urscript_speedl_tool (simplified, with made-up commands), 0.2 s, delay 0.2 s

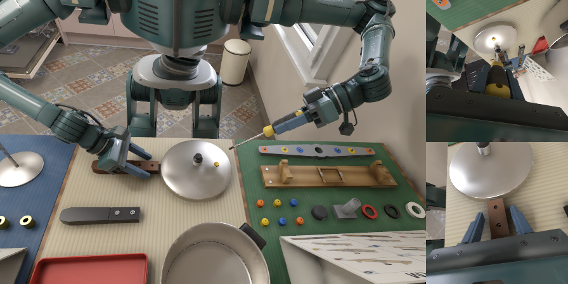R -112 565 386, 72 70 5, 8 0 -100, 52. L 216 392 412, -76 65 -7, -27 -41 -87, 31. Base. Camera 584, 10 75 65, 99 -13 0

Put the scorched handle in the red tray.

right: speedl(in_tool([0.000, 0.000, 0.000, 0.00, 0.00, 0.00]), a=5)
right: rq_move(247)
left: speedl(in_tool([0.000, 0.000, 0.000, 0.00, 0.00, 0.00]), a=5)
left: rq_move(254)
set_base([0.000, 0.000, 0.00])
